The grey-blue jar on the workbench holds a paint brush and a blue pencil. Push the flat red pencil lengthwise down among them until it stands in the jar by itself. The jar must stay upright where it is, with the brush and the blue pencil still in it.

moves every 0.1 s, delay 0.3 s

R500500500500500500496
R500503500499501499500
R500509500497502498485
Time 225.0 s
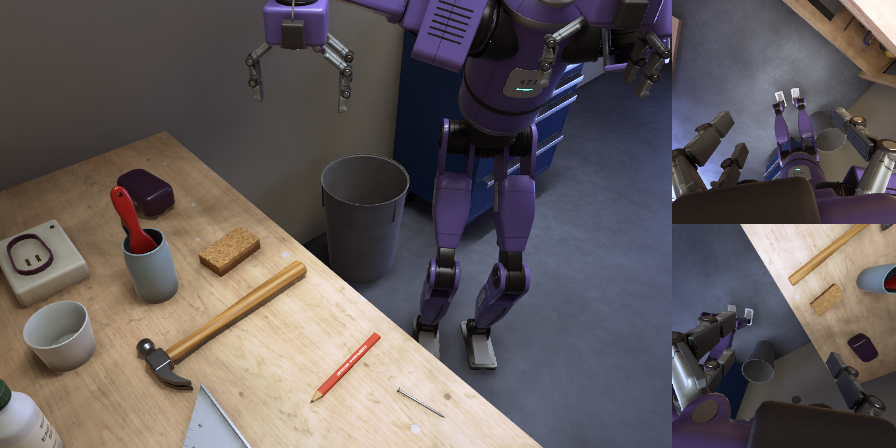C541 R489603446500600500400500506128e476571524 L604593441500600500400500506128e686548444

R500518499493503497500
R501528497489505495472e495514527
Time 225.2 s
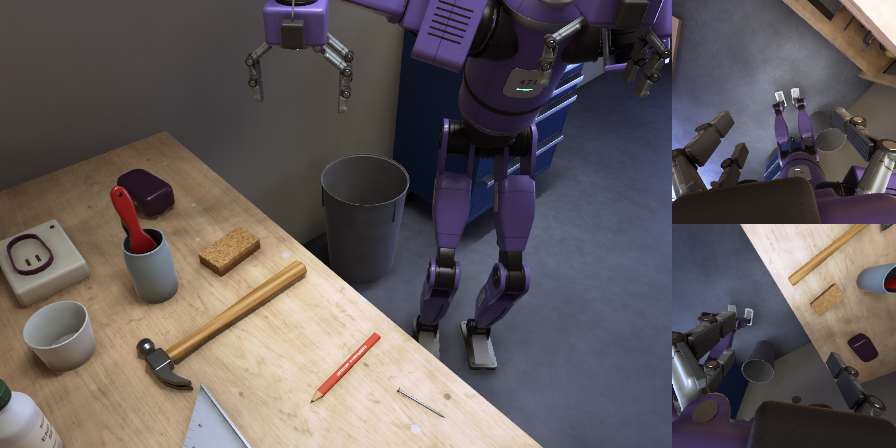C541 R489603446500600500400500506128e476571524 L604593441500600500400500506128e686548444

R502535495487507492500e494522530
R504539492486507491480e496521531
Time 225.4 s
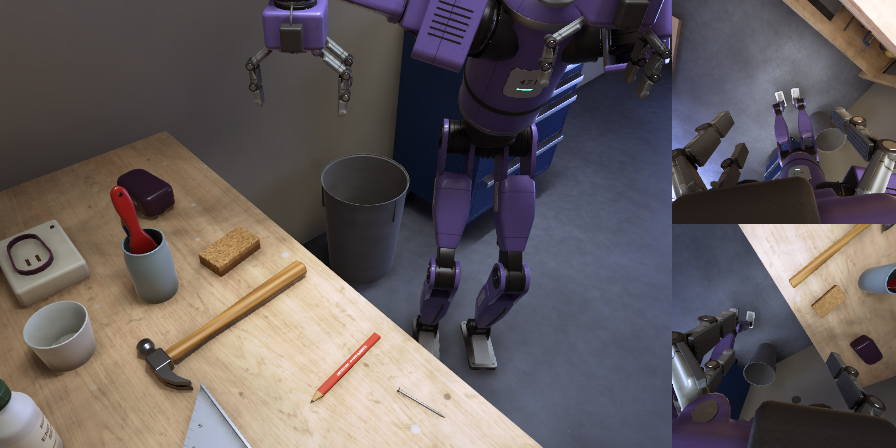C541 R490606446502600496400502508126e476571526 L604593441500600500400500506128e686548444

R506542488486508491500
R509544482487509491476
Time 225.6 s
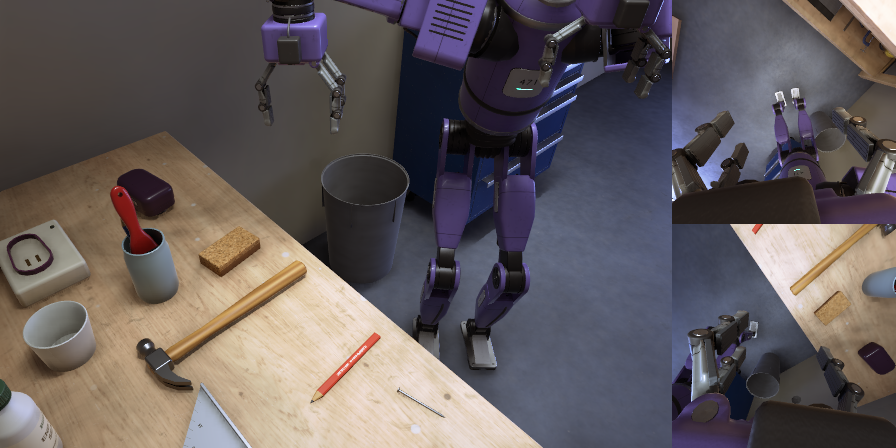C541 R490613445506599487401507512100e475574532 L604593441500600500400500506128e686548444

R511542476489509491500
R513540471491509491476
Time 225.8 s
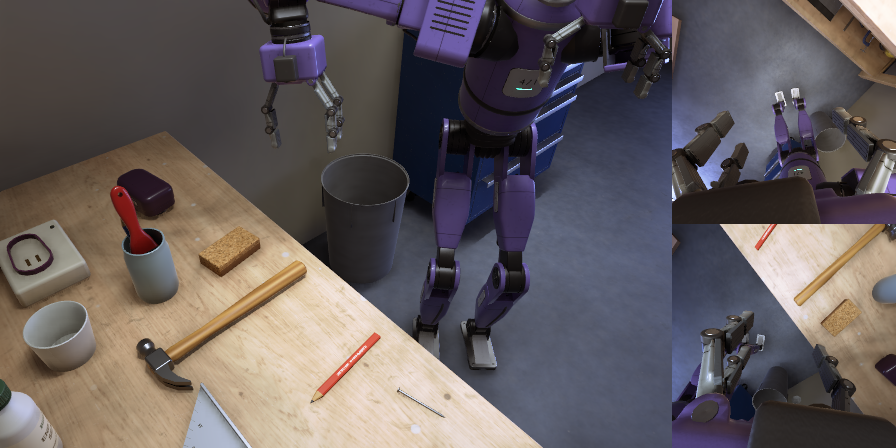C541 R491622443511597477403515517086e474578538 L604593441500600500400500506128e686548444

R515535466495509493500
R517531463498509495500
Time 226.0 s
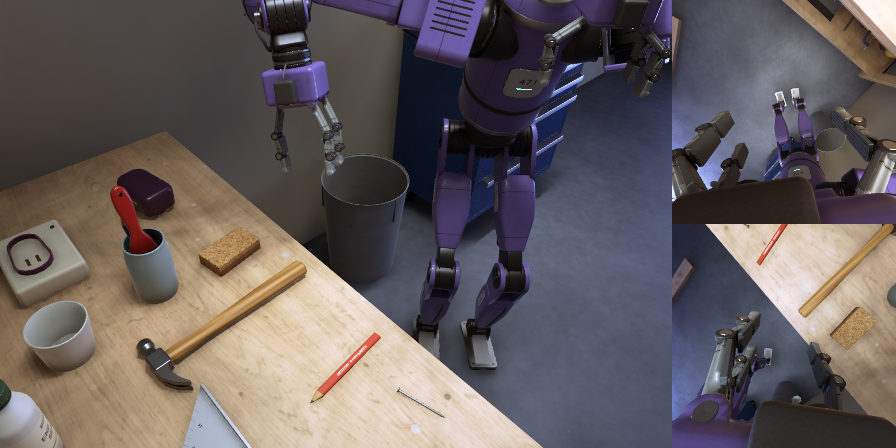C541 R493632439516593468405524522070e474581542 L604593441500600500400500506128e686548444

R514521471500506497500
R507509487e500500486
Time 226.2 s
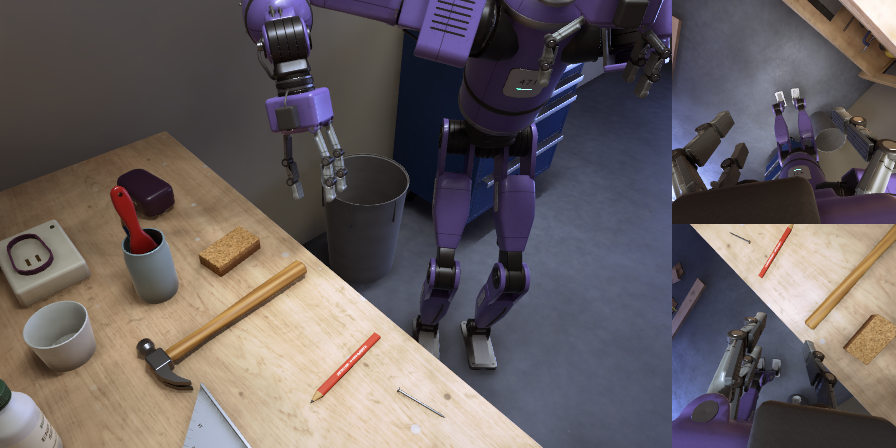C541 R496640432519590462409531527054e473581540 L604593441500600500400500506128e686548444

Re498508499
Re497512503
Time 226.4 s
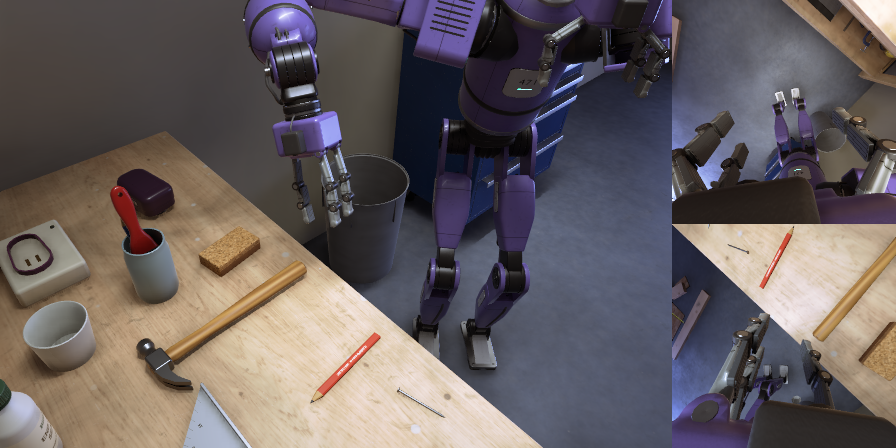C541 R500646424520590460412534532053e474579533 L604593441500600500400500506128e686548444

hold
R500500499e498510502
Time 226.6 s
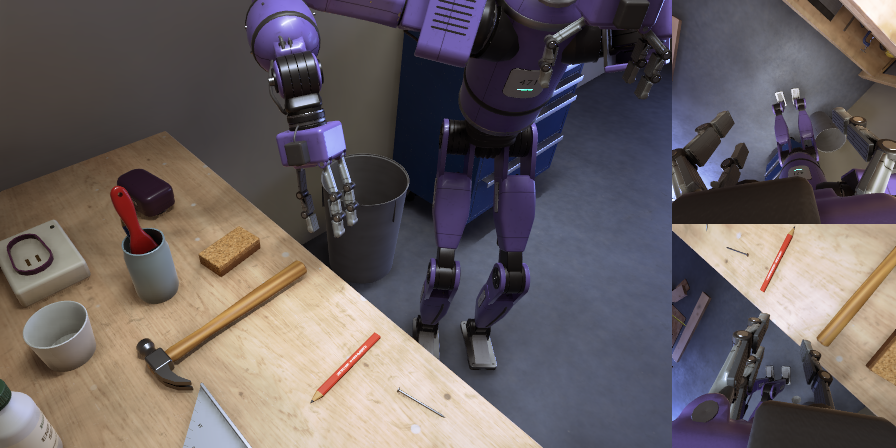C541 R501648422520590461412534533053e474579529 L604593440500600500400500506128e686548444

Re497515502
Re497517501
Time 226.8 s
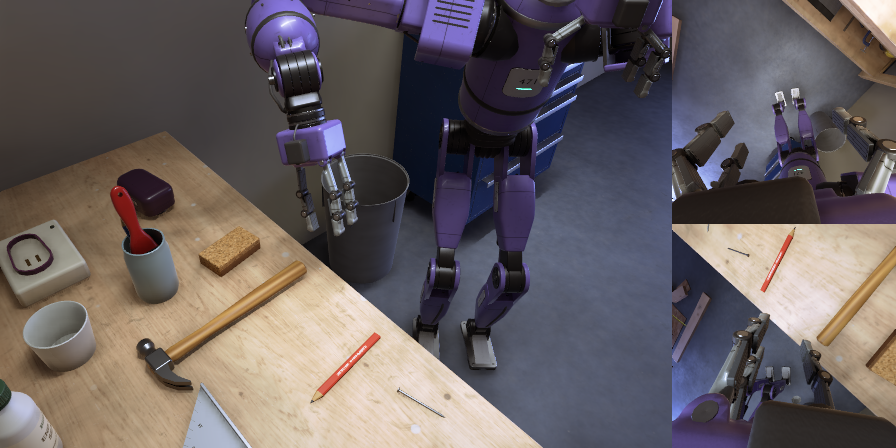C541 R501647423520589460412534533053e473581529 L604593441500600500400500506128e686547444

Re498515500
Re498517500
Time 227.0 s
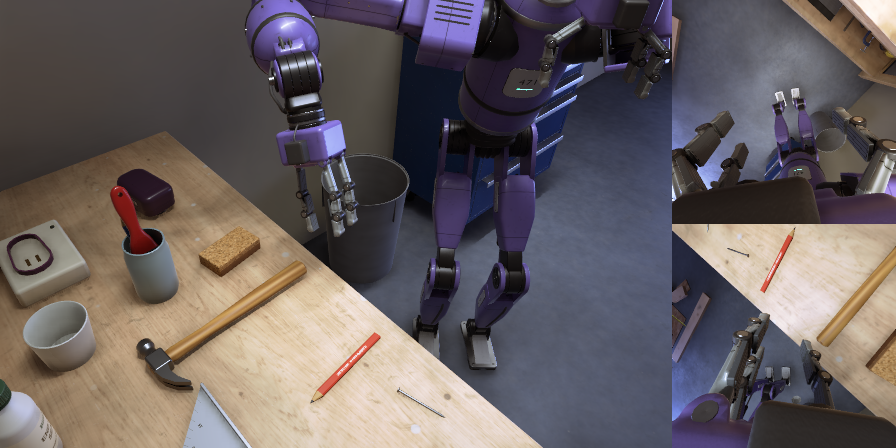C541 R501647422520590460412534533053e473583529 L604593441500600500400500506128e686548444

Re497521501
Re498521499
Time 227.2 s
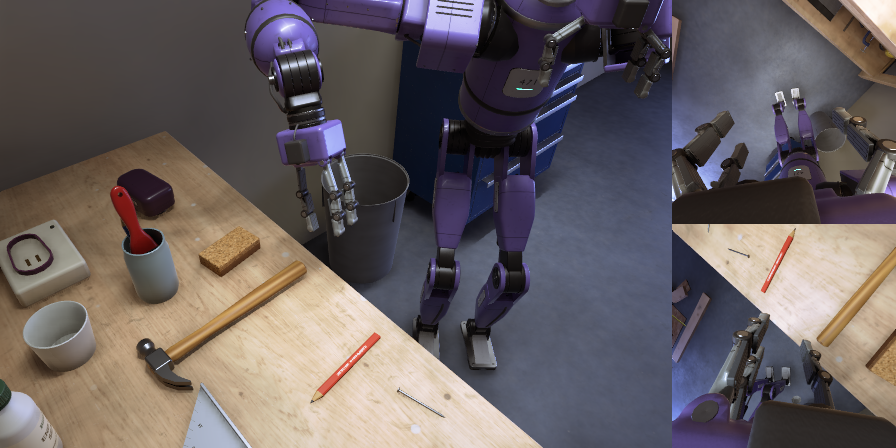C541 R501647422520589460412534533053e472587530 L604593441500600500400500506128e686547444

Re498523499
Re499528499 Le500500500
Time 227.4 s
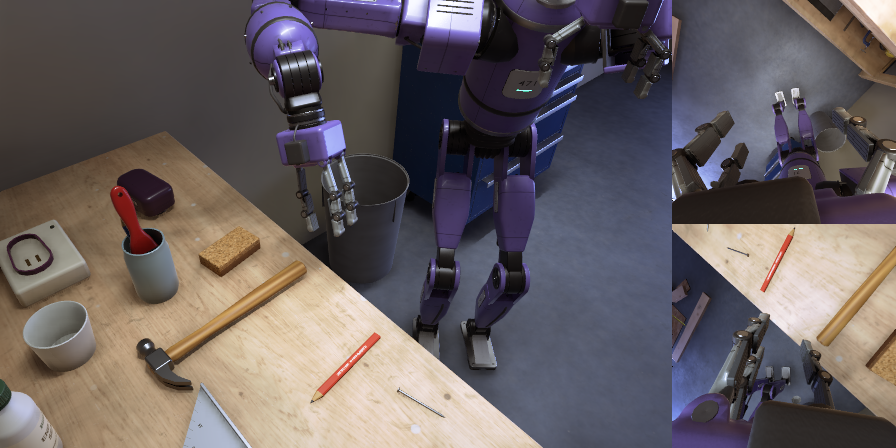C541 R501647422520590460412534533053e472591530 L604593441500600500400500506128e686548444

Re500527497
Re501529495
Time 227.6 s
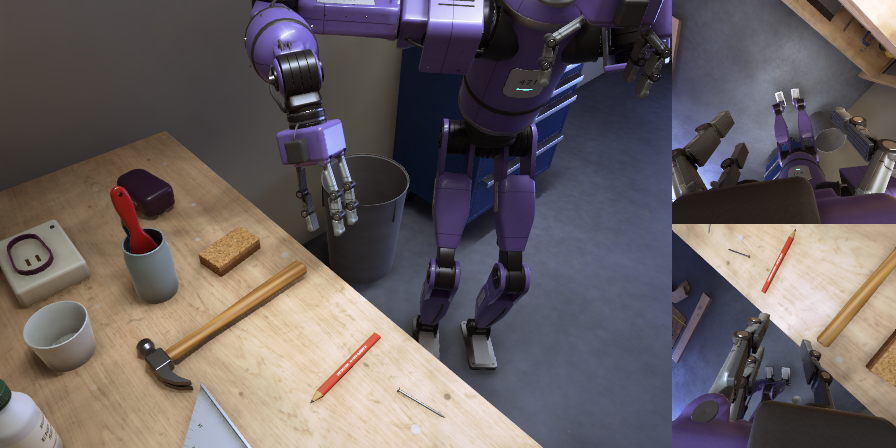C541 R501648422520590460412534533053e471595530 L604593441500600500400500506128e686547444

Re502531495
R501501498500501500487e503530493
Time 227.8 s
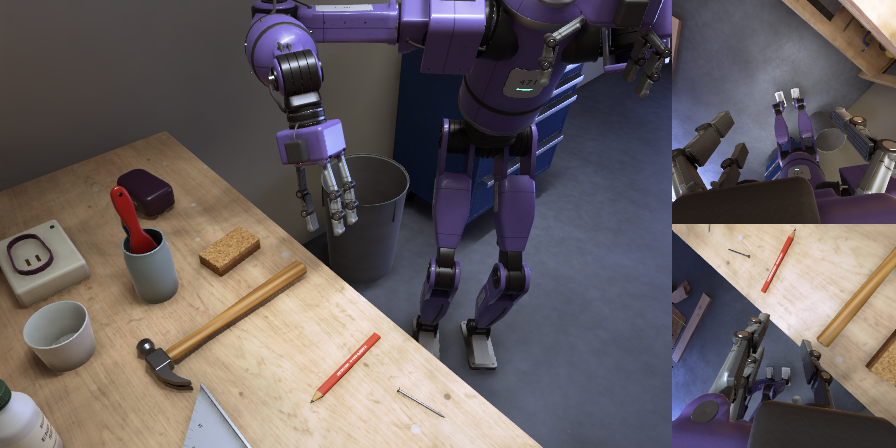C541 R501647422520589460412534533053e471601529 L604593441500600500400500506128e686547444

R508507484503504500500e503515474
R515516468507506500500e502494457
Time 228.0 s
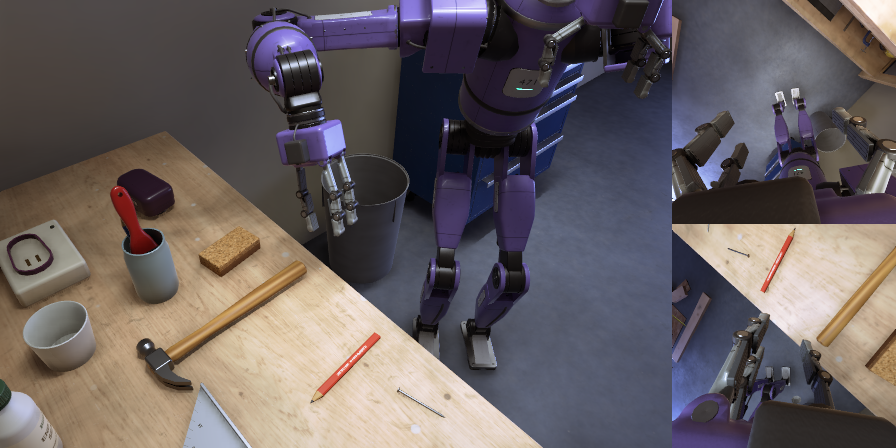C541 R501647422520590460412534533053e471608528 L604593441500600500400500506128e686547444

R516516462509507501500e503482451
R514512467509507501500e506486453
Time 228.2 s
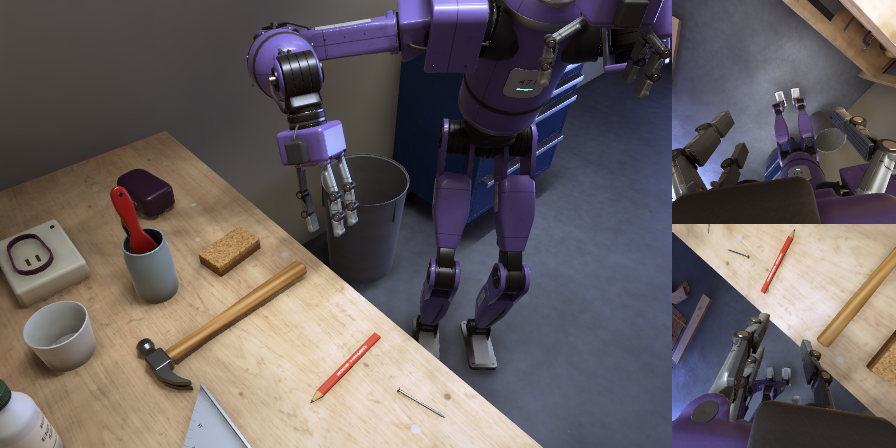C541 R501648421520590460413534534053e472614527 L604593441500600500400500506128e686547444

R512509471508507502500e510500454
R512510471509507503500
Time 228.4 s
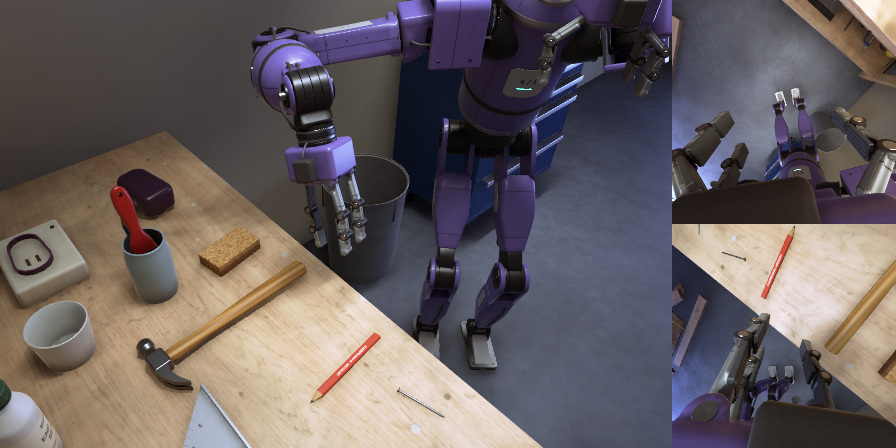C541 R505652413517592466414531541048e472613517 L604593441500600500400500506128e686547444

R514512468512507504500
R515514467514507505500
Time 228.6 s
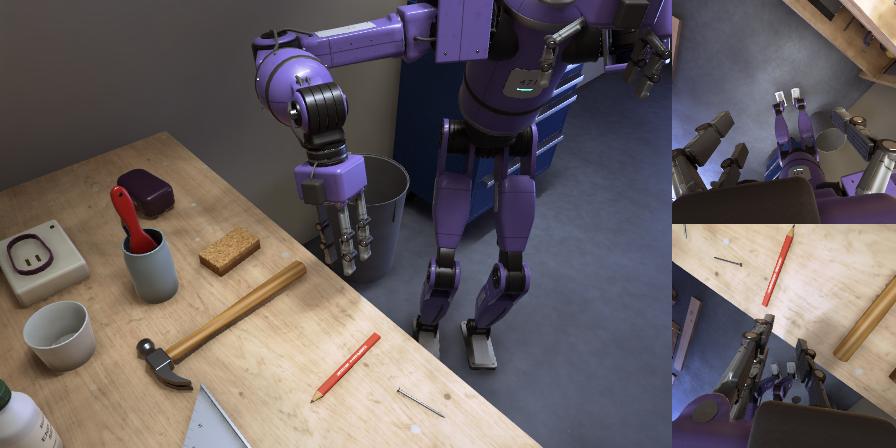C541 R508654406514595472416527548040e474610506 L604593441500600500400500506128e686547444

R515516468514507506500
R514518472511506506500
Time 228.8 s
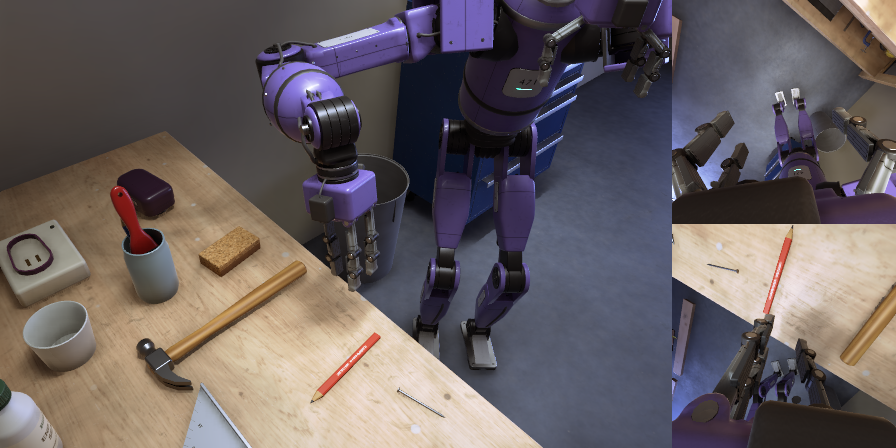C541 R511657400511597479418521554040e477613495 L604593441500600500400500506128e686547444

R511521476507504505500
R507520483504502503500
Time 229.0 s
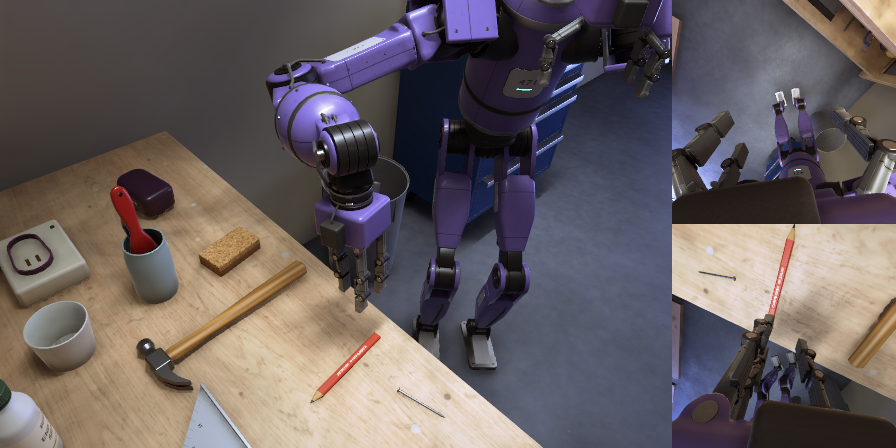C541 R514660393506599490421511560040e484617481 L604593441500600500400500506128e686547444

R504516491
R501510496
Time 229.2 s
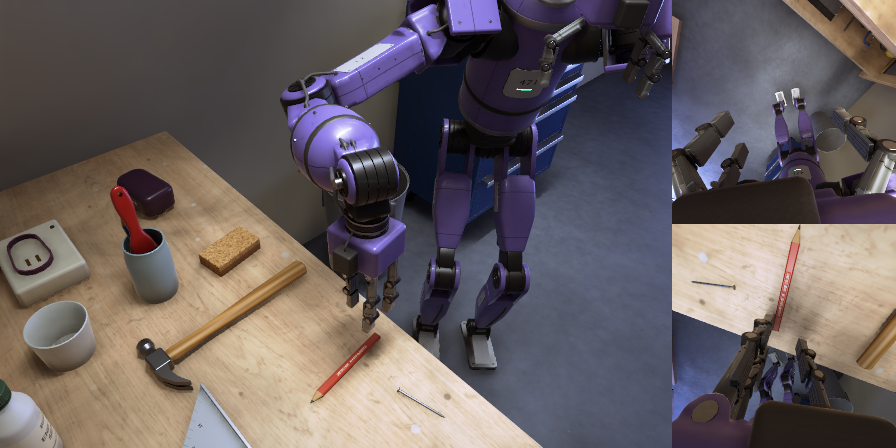C541 R517664387502600498423503564040e492619469 L604593441500600500400500506128e686547444

R500505499
R499501500
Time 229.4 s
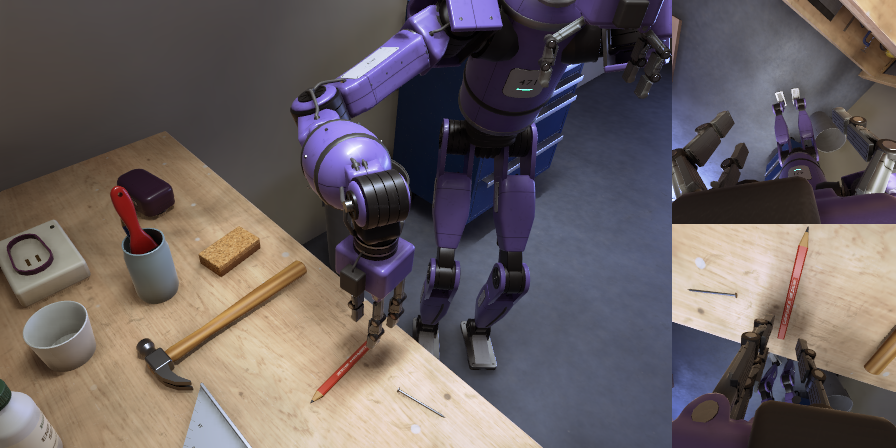C541 R519668383500600501424500564040e497620464 L604593441500600500400500506128e686547444

hold
hold
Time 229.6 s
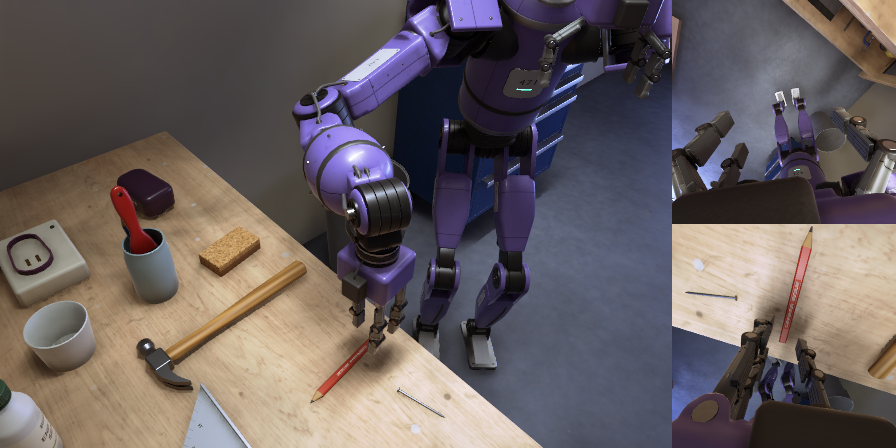C541 R519670383500600501423500564040e498621463 L604593441500600500400500506128e686548444

hold
R500505501
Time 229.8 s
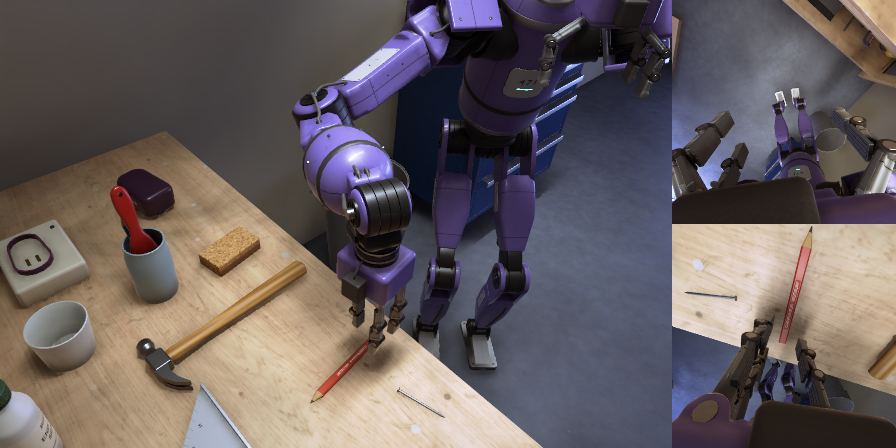C541 R519670383500600500424500564040e498622463 L604593441500600500400500506128e686547444

R500510501
R500515501
R500517501500501500500
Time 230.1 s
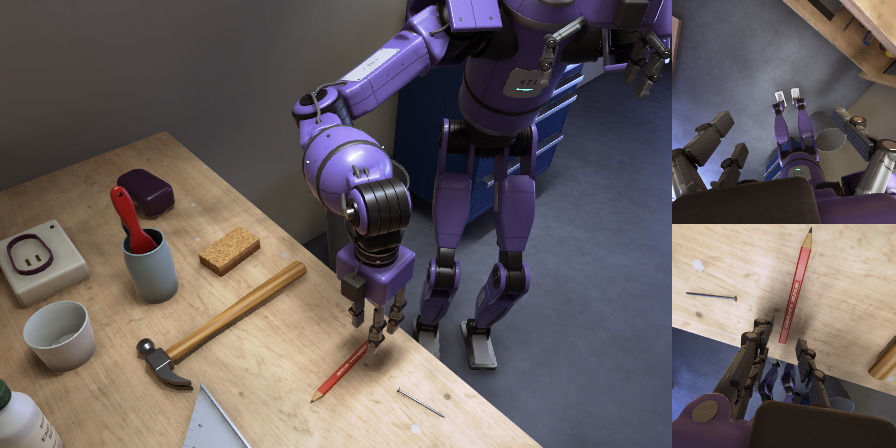C541 R519670383500600500424500564040e498622463 L604593441500600500400500506128e686548444

R500516501
R500513500
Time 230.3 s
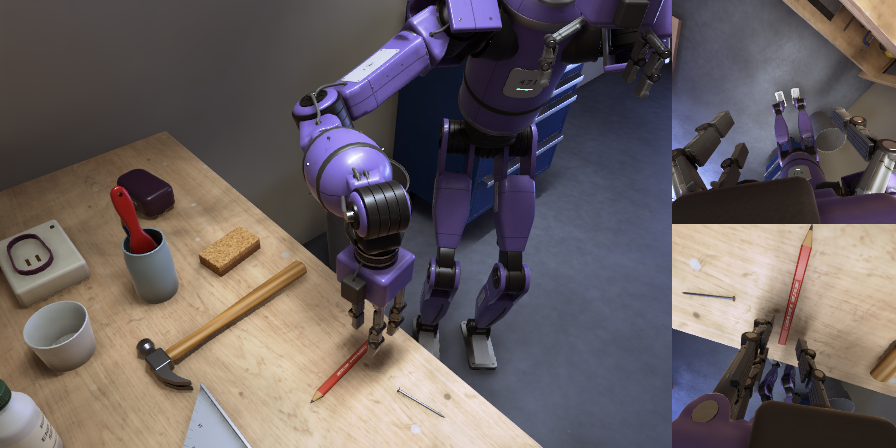C541 R519672383500600500424500564040e498623464 L604593441500600500400500506128e686548444

R500510500
R500506500
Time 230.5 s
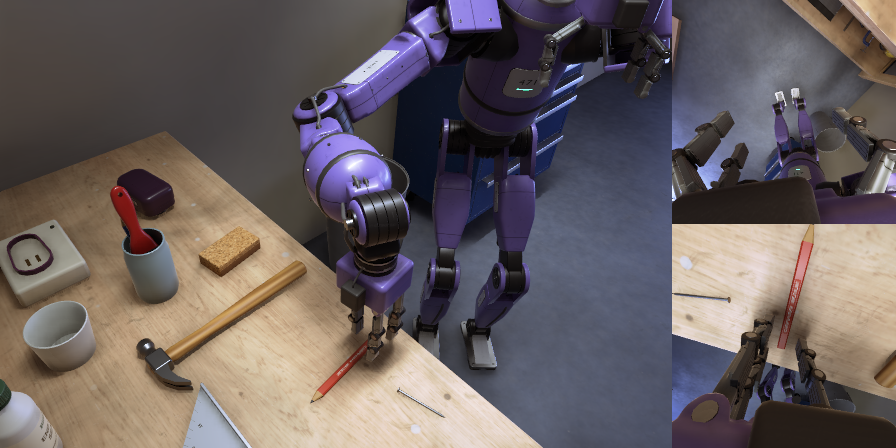C541 R519676383500600500424500565040e498624464 L604593441500600500400500506128e686548444

R500503500
hold
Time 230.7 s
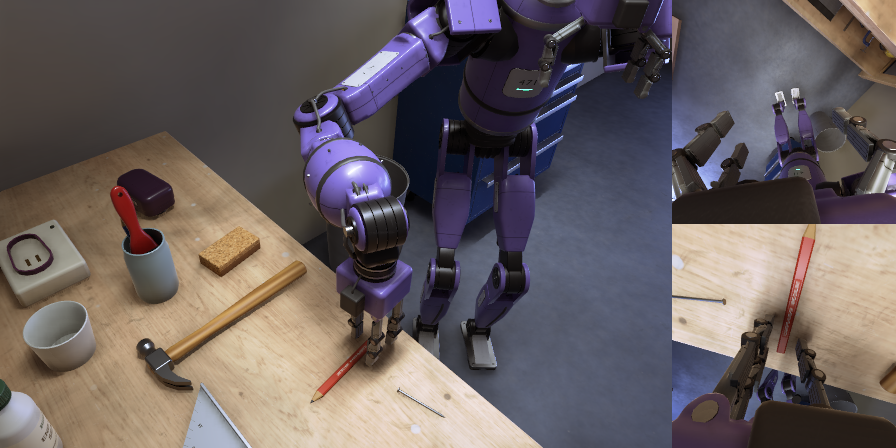C541 R519679383500600500424500565040e498626465 L604593441500600500400500506128e686548444

hold
R500502500500500500490
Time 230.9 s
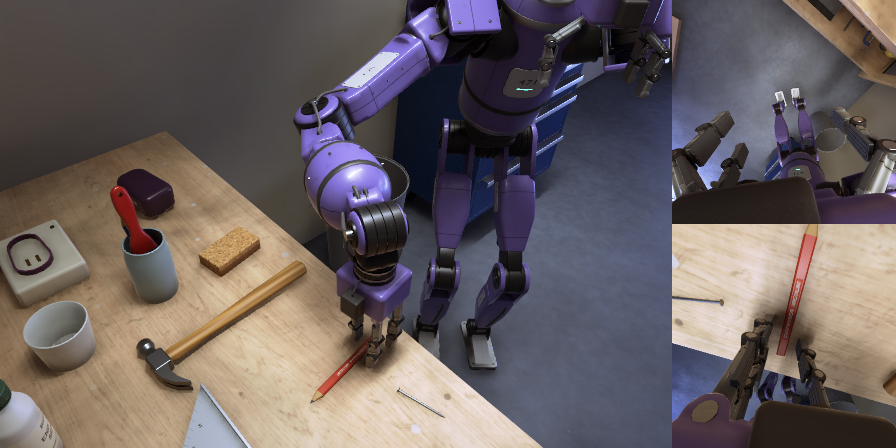C541 R519680383500600500424500565040e498626465 L604593441500600500400500506128e686547444

R500502500500500500490
R500502500500500500490
hold
R500502500500500500472
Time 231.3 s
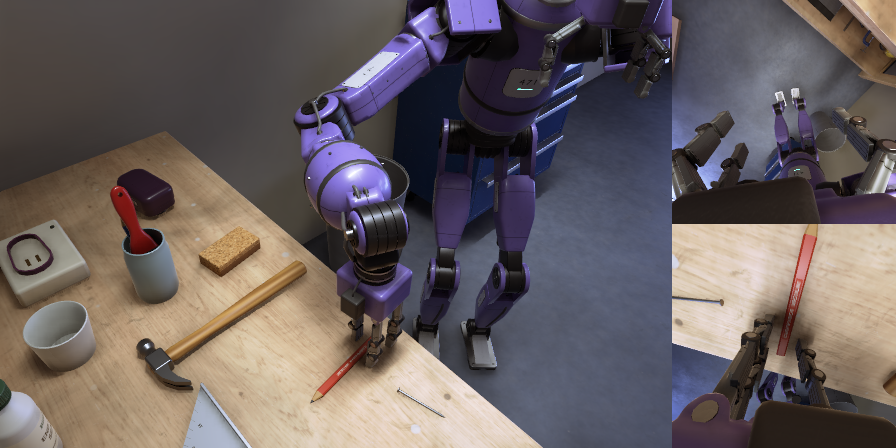C541 R519680383500600500424500565040e498626465 L604593441500600500400500506128e686548444

hold
hold
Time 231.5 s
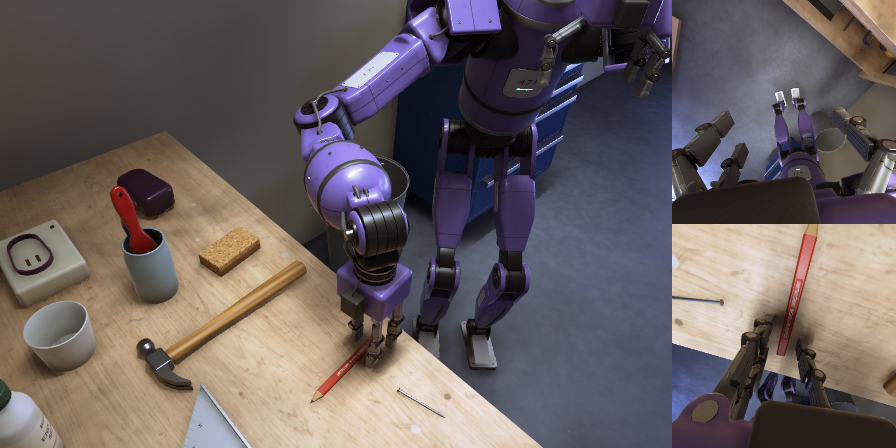C541 R519680383500600500424500565038e498626465 L604593441500600500400500506128e686548444

hold
hold
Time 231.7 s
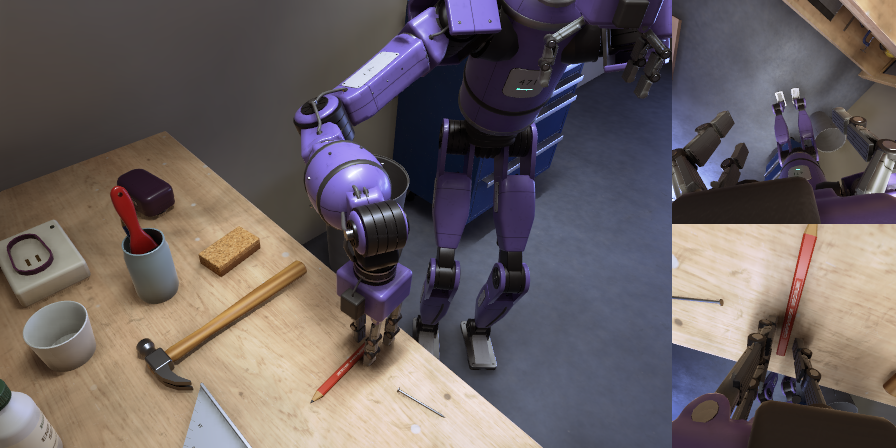C541 R519680383500600500424500565030e498626465 L604593441500600500400500506128e686548444

hold
hold
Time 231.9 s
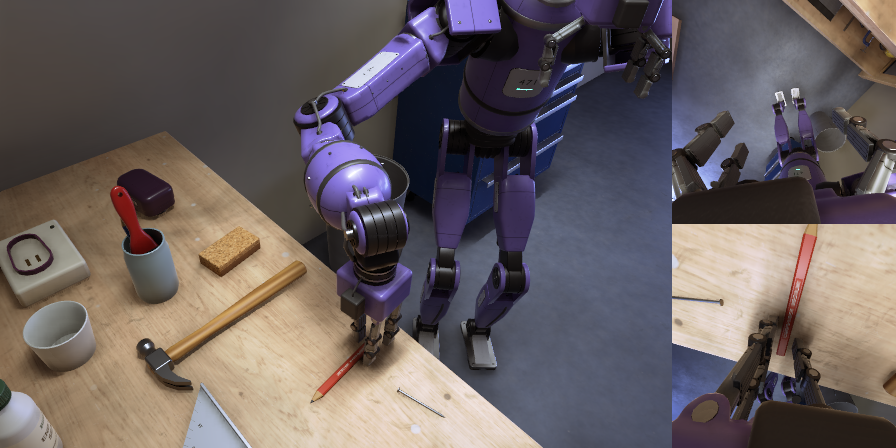C541 R519680383500600500424500565024e498626465 L604593441500600500400500506128e686548444

hold
R499493500
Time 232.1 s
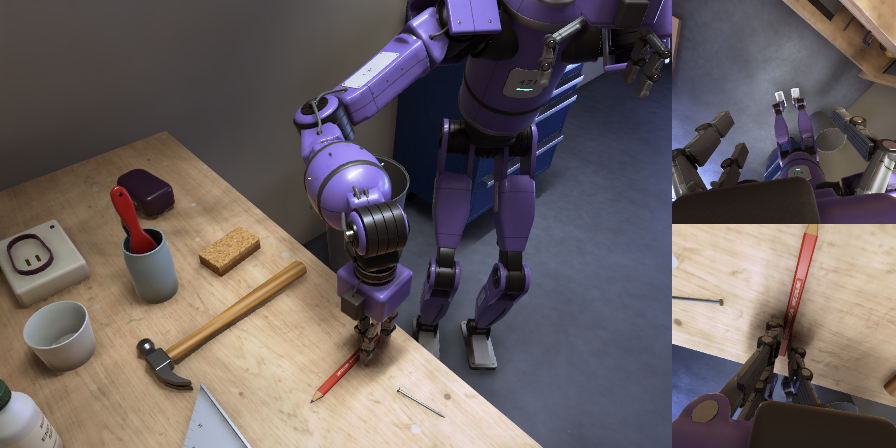C541 R519680383500600500424500565014e498626465 L604593441500600500400500506128e686548444

R497484500501498500500
R493475502506494501500
R488471504511490502500
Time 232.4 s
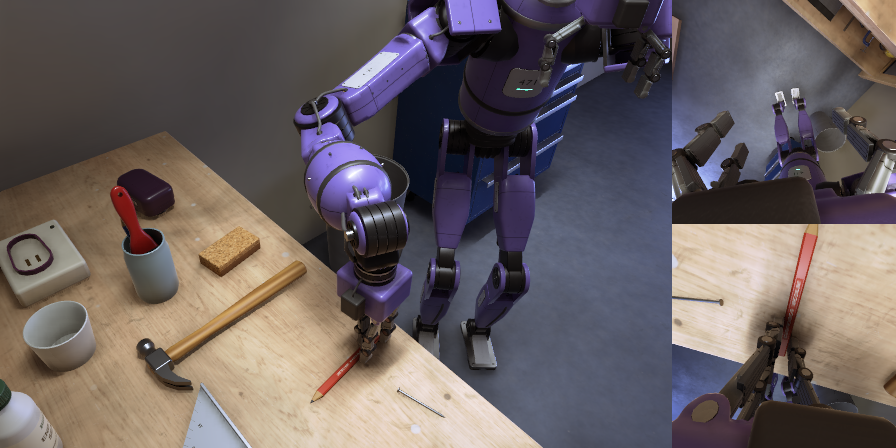C541 R519680383500600500424500565014e498626465 L604593441500600500400500506128e686548444

R484469505513487503500e508469482
R480470506513486503500e506462484
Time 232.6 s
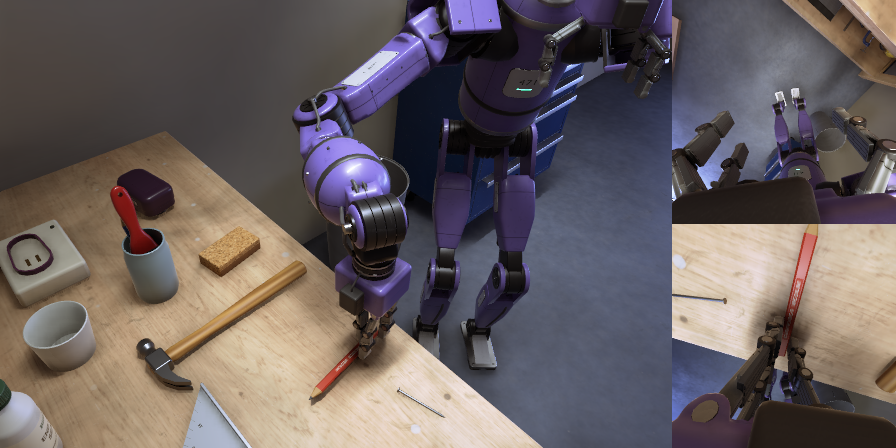C541 R518676384500600502422499563014e498625465 L604593441500600500400500506128e686548444

R475470507513487503500e507463486
R473472508513487503500e509467487
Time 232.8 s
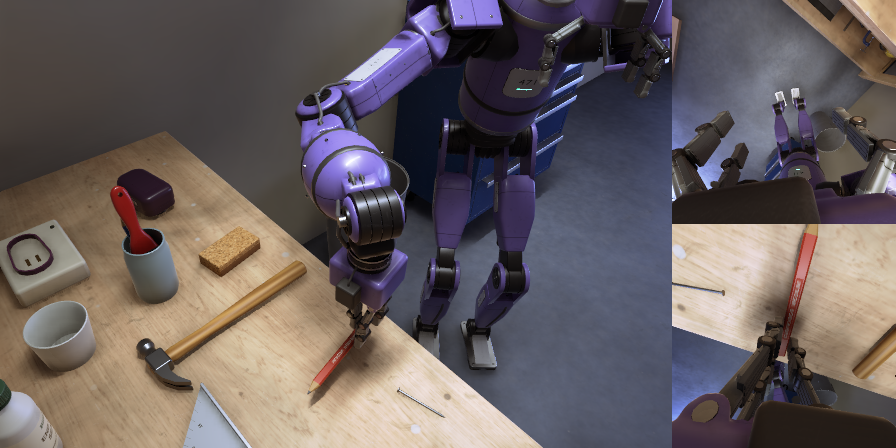C541 R515669385498599511417492556014e500621461 L604593441500600500400500506128e686547444

R472474508513486503500e512472486
R471475508513486504500e513475488
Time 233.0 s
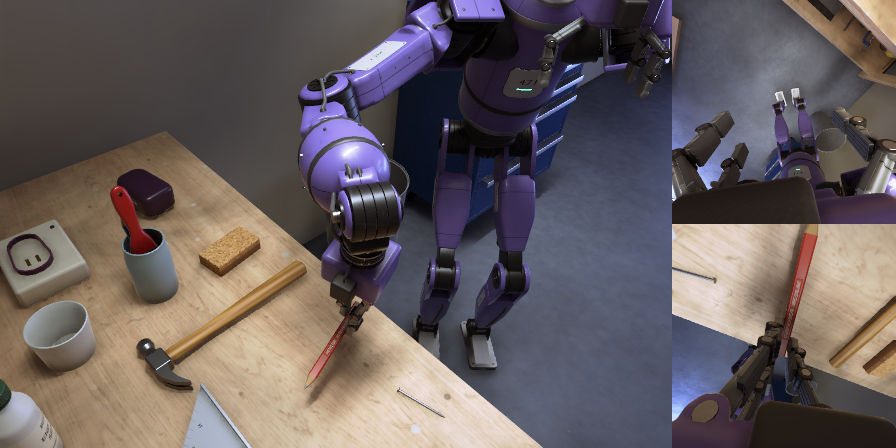C541 R510662386494598520412485545014e501612457 L604593441500600500400500506128e686547444

R471477509513486504500e513473489
R471479509513486504500e515471488
